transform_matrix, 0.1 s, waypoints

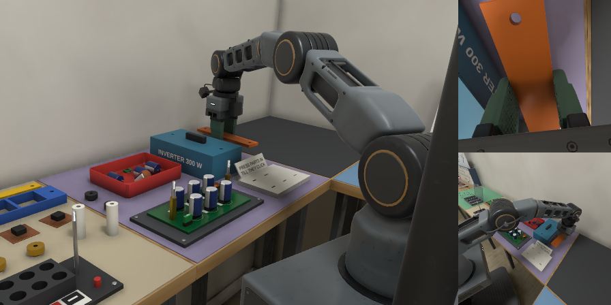R 673 -121 68, 1 -1 -100, 21 -98 1, 39. Base. Camera -208 537 378, 75 -58 -32, -59 -80 7
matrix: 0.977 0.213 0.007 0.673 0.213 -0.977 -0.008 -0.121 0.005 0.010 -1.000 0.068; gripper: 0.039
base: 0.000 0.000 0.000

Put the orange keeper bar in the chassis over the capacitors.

matrix: 1.000 -0.012 0.005 0.646 -0.012 -1.000 -0.010 -0.096 0.005 0.010 -1.000 0.113; gripper: 0.029
base: 0.000 0.000 0.001
